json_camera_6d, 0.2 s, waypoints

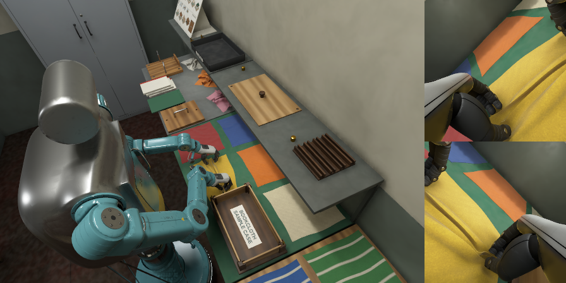R 52 227 1219, 13 67 73, 92 -35 16, 1, tips 15 40 122, 18 56 125, 4 56 125. L -7 107 1339, 13 67 73, -93 35 -15, 30, tips 15 -24 124, 21 -69 125, 4 -69 125. Base. Camera 1064, -12 -67 -73
{"right": {"position": [0.052, 0.227, 1.219], "rotation": [-0.364, -0.656, 0.662, 0.923, -0.350, 0.160], "gripper": 0.001, "thumb": [0.015, 0.040, 0.122], "index": [0.018, 0.056, 0.125], "middle": [0.004, 0.056, 0.125]}, "left": {"position": [-0.007, 0.107, 1.339], "rotation": [0.357, 0.659, -0.661, -0.925, 0.346, -0.155], "gripper": 0.030, "thumb": [0.015, -0.024, 0.124], "index": [0.021, -0.069, 0.125], "middle": [0.004, -0.069, 0.125]}, "base": [0.000, 0.000, 0.000]}

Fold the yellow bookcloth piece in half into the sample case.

{"right": {"position": [0.053, 0.229, 1.220], "rotation": [-0.361, -0.654, 0.665, 0.924, -0.347, 0.161], "gripper": 0.000, "thumb": [0.019, 0.062, 0.112], "index": [0.020, 0.038, 0.117], "middle": [0.005, 0.048, 0.121]}, "left": {"position": [-0.008, 0.110, 1.341], "rotation": [0.346, 0.664, -0.663, -0.930, 0.335, -0.150], "gripper": 0.029, "thumb": [0.016, -0.025, 0.124], "index": [0.022, -0.069, 0.125], "middle": [0.004, -0.072, 0.126]}, "base": [0.000, 0.000, 0.000]}
